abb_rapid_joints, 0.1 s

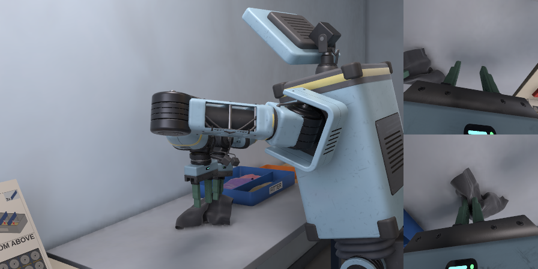R joints 93 10 -93 89 -97 75 -98, 433 51 95, 0 17 -99, 3 98 17, 9. L joints 123 57 -121 131 -91 72 -110, 344 251 144, 0 0 -100, 1 100 0, 45. Torso joints 496. Base. Camera -451 1272 534, 60 -78 -14, -79 -60 -5
T_ROB_R: MoveAbsJ [93.4,10.0,-93.3,89.3,-97.5,75.4,-98.4], vmax, fine, tool0;
T_ROB_R: g_MoveTo 9.0;
T_ROB_L: MoveAbsJ [123.3,57.4,-121.0,130.8,-90.6,72.4,-110.0], vmax, fine, tool0;
T_ROB_L: g_MoveTo 45.1;
Set_torso [495.6];
Set_base [0.0,0.0,0.0];

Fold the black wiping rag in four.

T_ROB_R: MoveAbsJ [90.8,15.4,-93.9,92.9,-99.4,71.6,-100.0], vmax, fine, tool0;
T_ROB_R: g_MoveTo 4.6;
T_ROB_L: MoveAbsJ [121.0,52.6,-119.9,130.0,-91.5,70.9,-105.6], vmax, fine, tool0;
Set_base [0.1,-0.1,0.0];
